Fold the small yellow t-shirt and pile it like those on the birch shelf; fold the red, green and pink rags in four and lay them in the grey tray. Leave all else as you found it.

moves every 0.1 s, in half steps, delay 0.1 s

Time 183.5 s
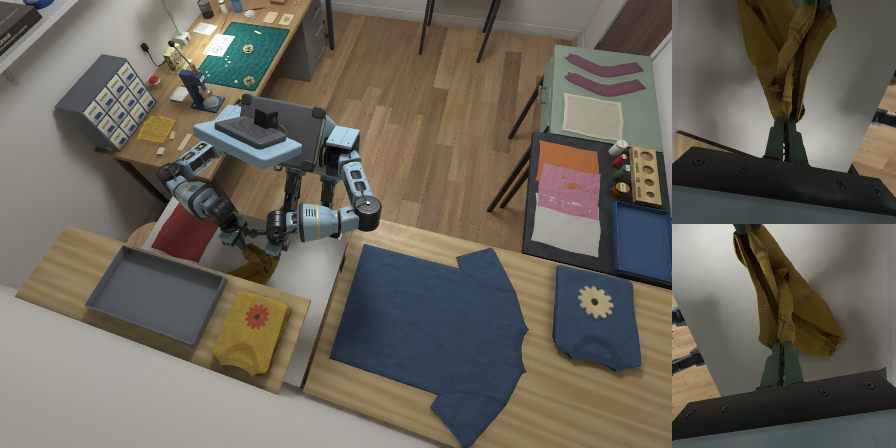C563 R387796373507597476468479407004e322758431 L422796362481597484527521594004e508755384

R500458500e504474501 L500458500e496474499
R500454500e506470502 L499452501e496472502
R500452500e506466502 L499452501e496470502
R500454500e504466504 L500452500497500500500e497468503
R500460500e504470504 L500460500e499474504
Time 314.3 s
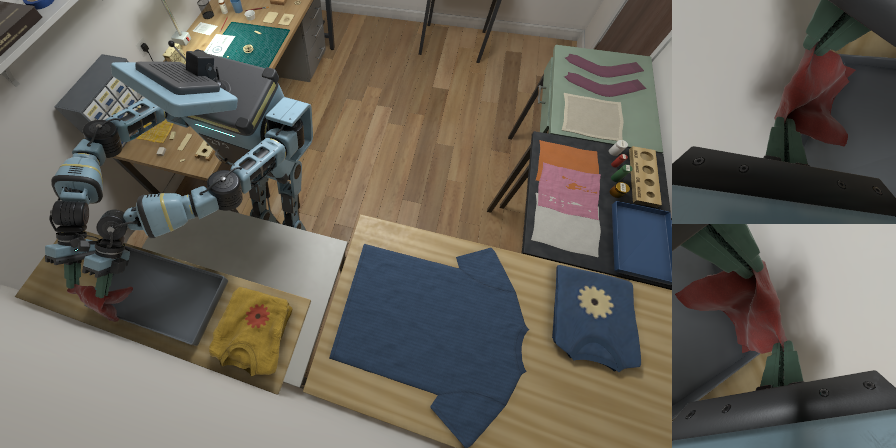C563 R290725314485558420470420447003e290703433 L316724306467558426506580560002e399711384

L500502500
hold
hold
hold
hold
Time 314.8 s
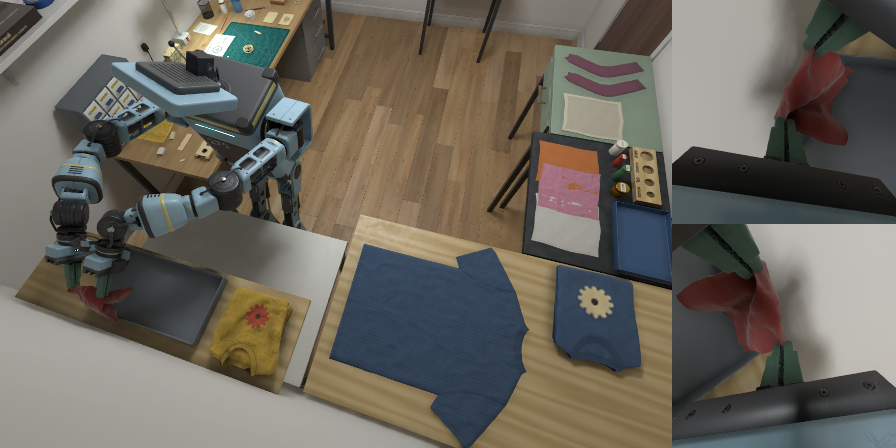C563 R290725314485558420470420447003e290703433 L316725306467558426506580560002e399711383

hold
R500498503
R504496511501498499500e492486509 L502496510503500500500
R507492522504498498500 L506492524504500498500
R512486537507498498500 L514486539507502498500
R517484550511498496500 L517486550511502496500e533480487
R519482557512498495500 L519482557514502496500
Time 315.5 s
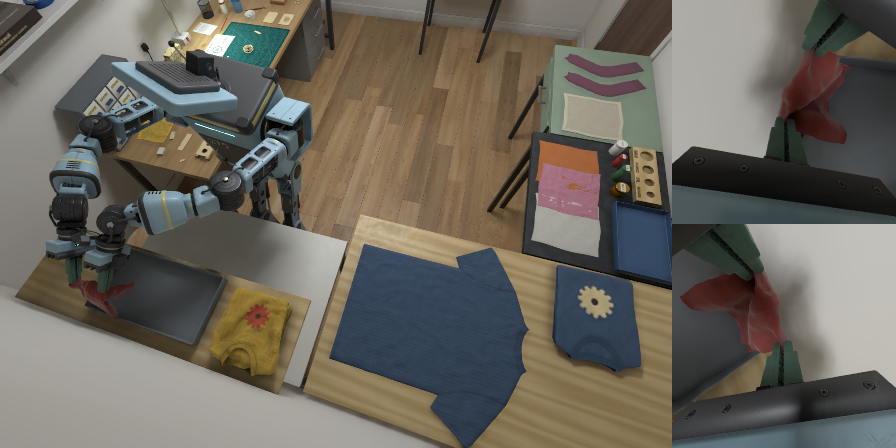C563 R292723320486562422470423444003e285698439 L318723312467562428507577563002e405709381

R520484563515498495500 L520484563515502495500
R520486565515498495500e475466537 L521488564515502495500
R521490564514498496500 L520492565515502495500
R523496565515496495500 L523496565515502495500
R523498565517496493500 L523498565515502495500
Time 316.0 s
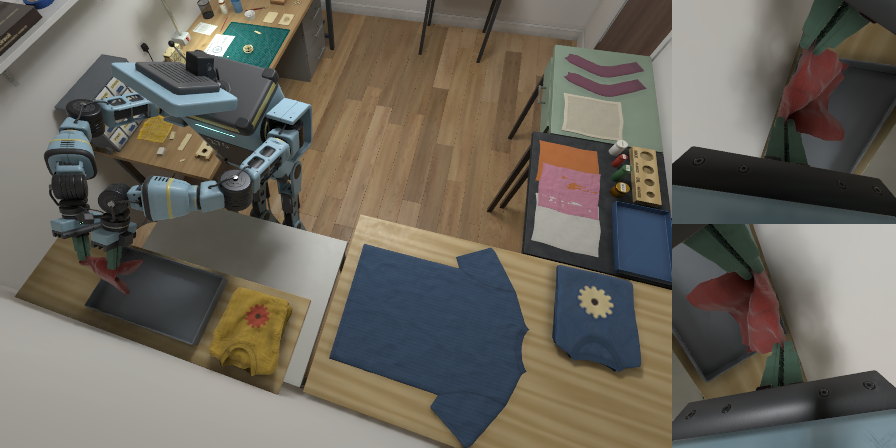C563 R297719335490570430468431435003e279691446 L323720327469571437511569572002e411705380

R521500570518496495500 L523502568519502493500e518488497
R523502571521496494500 L523502571521504494500e518486497
R523502571521498494500 L523502571521504494500
R524504569522498493500e487486526 L523504571521504492500
R523502565521496492500e490486523 L521504567521502492500
